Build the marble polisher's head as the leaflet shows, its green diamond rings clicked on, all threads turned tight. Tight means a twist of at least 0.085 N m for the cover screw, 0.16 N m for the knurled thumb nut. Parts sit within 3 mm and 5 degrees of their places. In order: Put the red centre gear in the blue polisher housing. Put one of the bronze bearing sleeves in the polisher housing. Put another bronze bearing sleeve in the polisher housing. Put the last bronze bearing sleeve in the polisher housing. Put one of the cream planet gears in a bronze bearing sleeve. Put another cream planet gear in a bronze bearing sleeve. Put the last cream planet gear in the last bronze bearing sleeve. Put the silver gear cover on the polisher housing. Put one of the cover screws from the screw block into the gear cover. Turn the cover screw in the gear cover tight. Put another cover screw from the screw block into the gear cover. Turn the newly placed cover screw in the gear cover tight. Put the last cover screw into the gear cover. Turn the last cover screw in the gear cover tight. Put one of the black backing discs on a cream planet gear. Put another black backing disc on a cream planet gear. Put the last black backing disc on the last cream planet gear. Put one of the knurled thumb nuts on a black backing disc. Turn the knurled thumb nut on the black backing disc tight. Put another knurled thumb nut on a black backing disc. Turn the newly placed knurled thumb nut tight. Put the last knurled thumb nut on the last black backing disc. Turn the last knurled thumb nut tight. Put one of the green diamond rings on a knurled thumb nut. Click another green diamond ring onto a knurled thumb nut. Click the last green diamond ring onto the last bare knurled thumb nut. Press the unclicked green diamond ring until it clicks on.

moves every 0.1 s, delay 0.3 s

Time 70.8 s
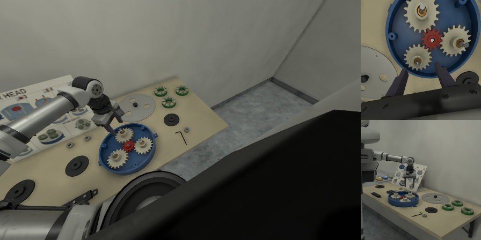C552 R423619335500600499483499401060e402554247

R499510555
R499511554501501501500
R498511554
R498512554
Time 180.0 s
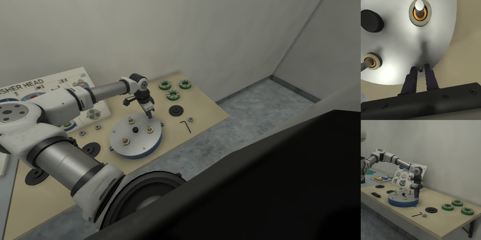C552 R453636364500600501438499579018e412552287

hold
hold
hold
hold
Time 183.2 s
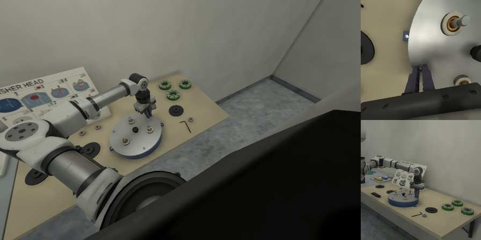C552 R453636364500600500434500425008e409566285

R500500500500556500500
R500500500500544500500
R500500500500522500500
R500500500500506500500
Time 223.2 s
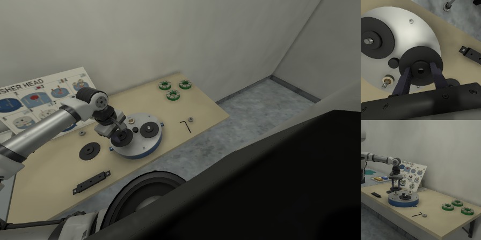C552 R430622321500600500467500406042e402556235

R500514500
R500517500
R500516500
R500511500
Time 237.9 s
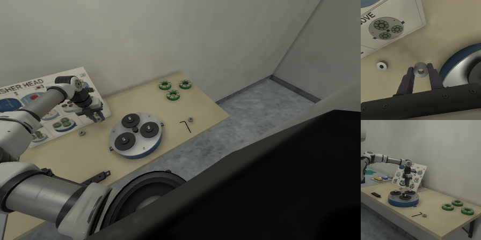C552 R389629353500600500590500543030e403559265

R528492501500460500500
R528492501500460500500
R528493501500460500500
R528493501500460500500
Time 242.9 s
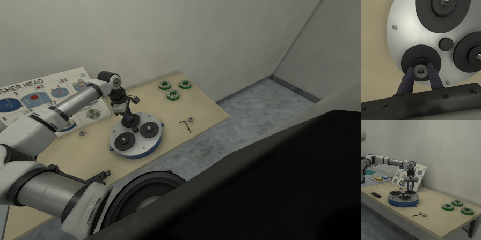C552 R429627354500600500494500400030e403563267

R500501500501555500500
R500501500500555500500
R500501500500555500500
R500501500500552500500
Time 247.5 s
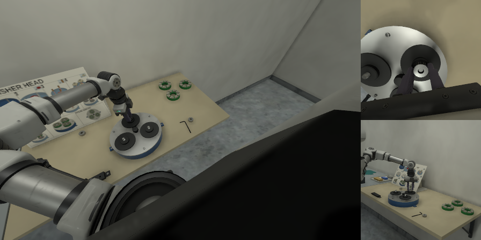C552 R429627354500600500489500599031e406550268

R500500500500523500500e498508500
R500500500500544500500
R500500500500555500500
R500500500500556500500
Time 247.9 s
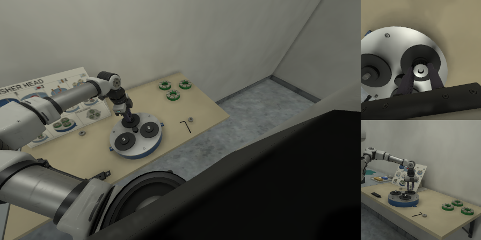C552 R429627354500600500494500600031e406550268

R500500500500556500500
R500500500500557500500
R500500500500557500500
R500500500500556500500
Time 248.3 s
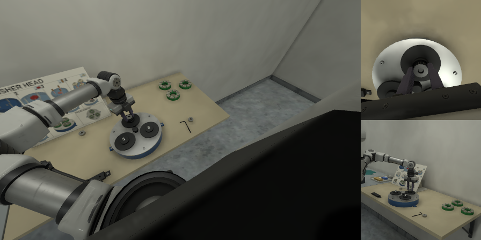C552 R429627354500600500566500575031e405555268

R500500500500556500500
R500500500500557500500
R500500500500557500500
R500500500500556500500e498511499
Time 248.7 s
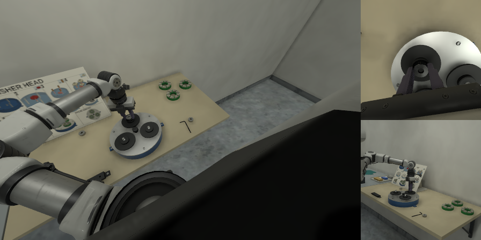C552 R429627354500600499600500501031e404558268

R500500500500556500500
R500500500500557500500
R500500500500557500500
R500500500500556500500
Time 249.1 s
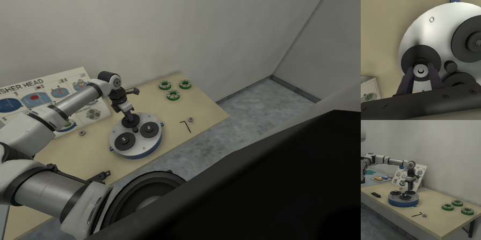C552 R429627354500600500568500427031e403562267

R500500500500556500500
R500500500500557500500
R500500500500557500500
R500499500500556500500
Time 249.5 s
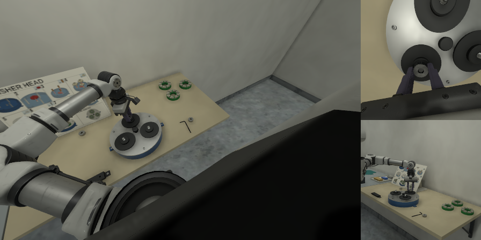C552 R429627354500600500492500400031e403564267

R500499500500556500500
R500499500500557500500
R500499500500557500500
R500499500500553500500
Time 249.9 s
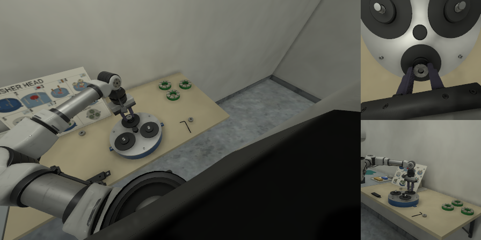C552 R429627354500600500421500438031e403566267

R500499500500533500500
R500499500500512500500
hold
hold
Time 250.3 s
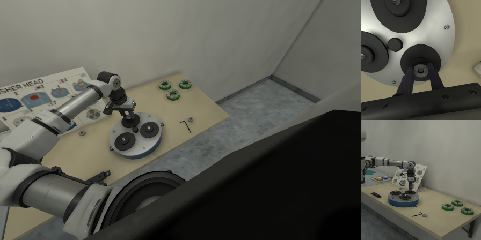C552 R429627354500600500401500511031e402568267

hold
hold
hold
hold
hold
R500498500500500500510
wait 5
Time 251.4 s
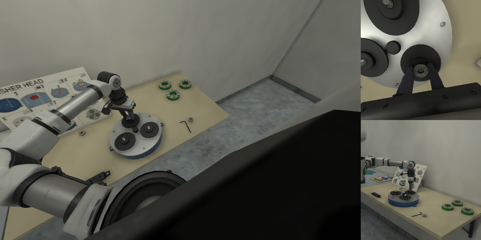C552 R429627354500600500401500515036e402568267

R500501500500488500500
R500501499500466500500e500501500
R500500499500450500500
R500500500500444500500
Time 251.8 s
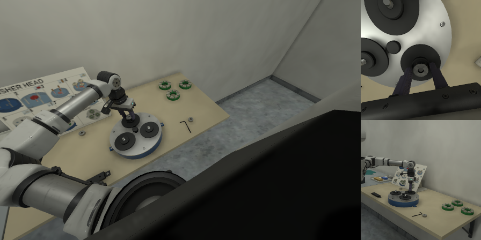C552 R429627354500600500401500514041e402567267

R500500500500444500500
R500500500500444500500
R500500500500443500500
R500500500500443500500
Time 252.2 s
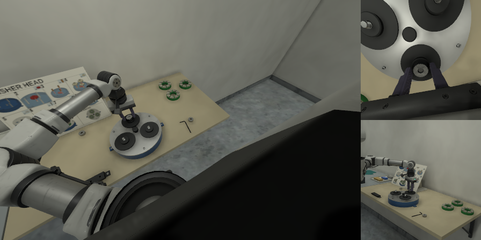C552 R429627354500600500417500445041e402567267

R500500500500444500500
R500500500500444500500
R500500500500444500500
R500500500500444500500e500498499
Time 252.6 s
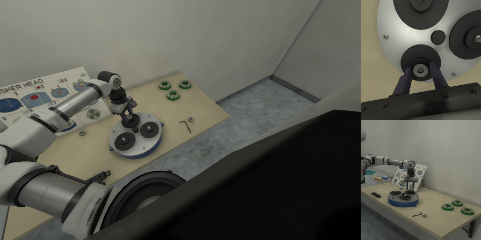C552 R429627354499600500484500401041e403564267

R500500500501443500500
R500500500501443500500
R500500500500444500500
R500500500500444499500
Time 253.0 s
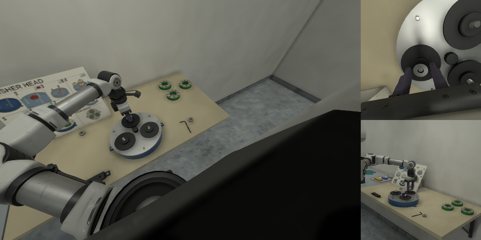C552 R429627354500600499562500421041e403562268

R500500500500444500500
R500500499500444500500
R501500500500444500500
R500500500500443500500
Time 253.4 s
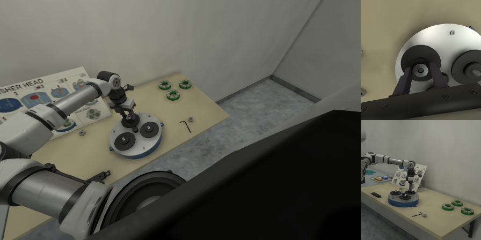C552 R429627354500600500600500493041e403560267

R500500500500443500500
R500500500500444500500
R500500500500444500500
R500500500500444500500
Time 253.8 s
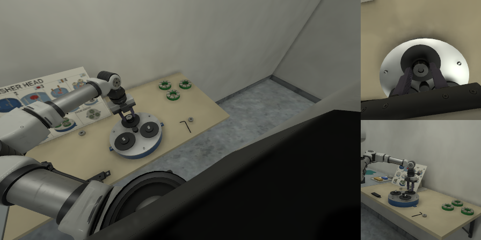C552 R429627354500600500572500569041e404556267

R500500500500456500500
R500499500500478500500
hold
hold
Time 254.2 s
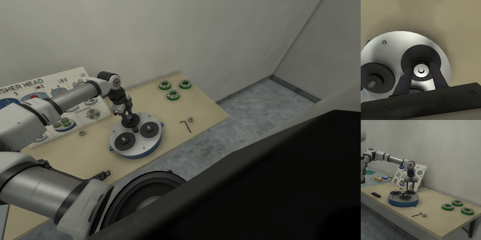C552 R429627354500600500500500600041e405551268

R500500500500500500460
hold
hold
hold
hold
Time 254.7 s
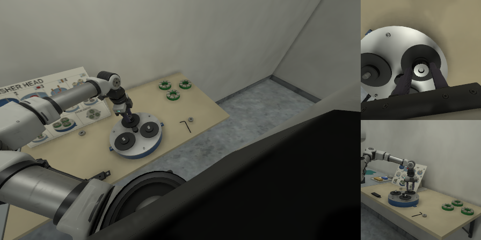C552 R429627354500600500489500599041e406550268

hold
R500500499500512500500
R500500499500534500500
R500500499500551500500e496514499
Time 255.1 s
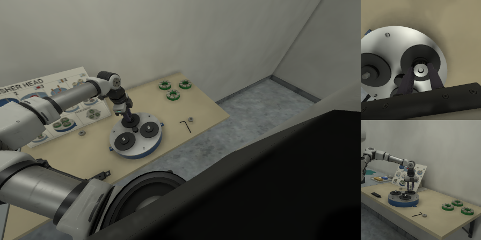C552 R429627354500600500489500599030e406550268

R500500499500557500500
R500500499500557500500
R500500499500557500500
R500500499500557500500
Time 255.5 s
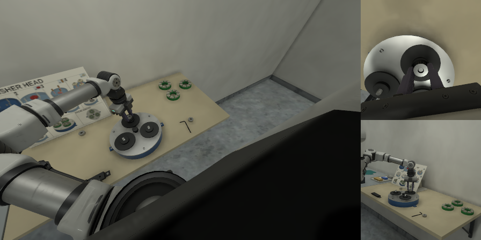C552 R429627354500600500531500595030e405553267

R500500500500557500500
R500500500500557500500
R500500500500557500500
R500500500500556500500
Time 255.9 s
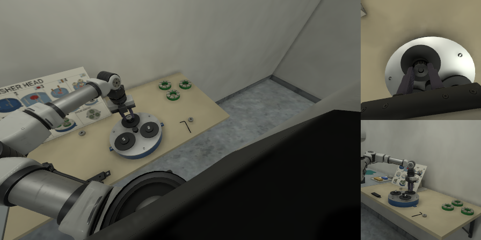C552 R429627354500600500595500531030e404557267

R500500500500556500500
R500500500500556500500
R500500500500557500500
R500500500500557500500
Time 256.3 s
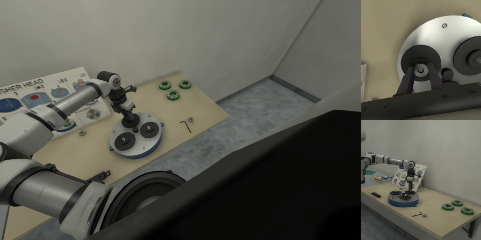C552 R429627354500600500587500451030e403560267

R500500500500557500500
R500500500500556500500
R500500500501556500500
R500500500501557500500e499508499
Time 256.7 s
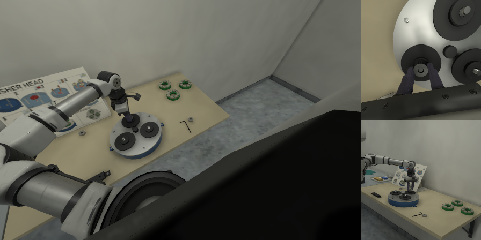C552 R429627354500600499522500403030e403563267

R500500500500557500500
R500500500500556500500
R500500499500556500500
R500500499500557500500
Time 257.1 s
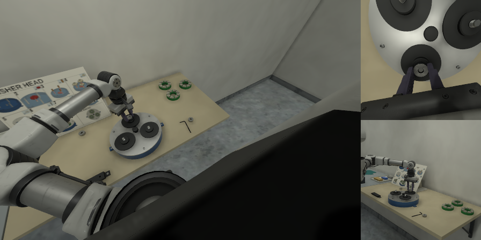C552 R429627354500600500443500418030e403565267

R500500499500557500500
R500500499500544500500
R500500499500522500500
hold
